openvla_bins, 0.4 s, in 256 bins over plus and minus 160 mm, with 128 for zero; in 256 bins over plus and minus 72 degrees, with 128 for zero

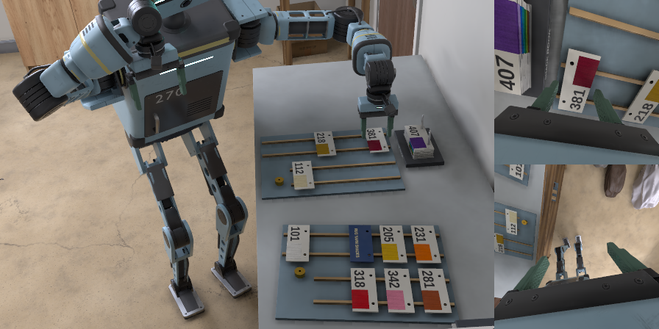R -213 -168 1477, 9 80 59, -87 35 -35, 110. L 395 -96 1827, 9 80 60, -100 7 5, 66. Base. Camera 1088, -9 -80 -59

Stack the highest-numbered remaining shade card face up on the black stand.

128 128 128 128 128 128 255 129 140 137 128 128 128 153 128 128 128
